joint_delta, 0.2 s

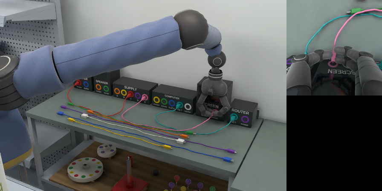R joints 109 40 -129 75 -70 21 20, 889 -469 49, -4 0 -100, -23 97 1, 3, tips 0 -15 159, 15 8 161, -15 12 160. Torso joints 674. Base. Camera -395 -1182 824, 68 60 -42, 65 -76 -2

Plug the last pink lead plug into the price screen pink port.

R495495501491503501498497t500523484i500481487m500480489 B500500500
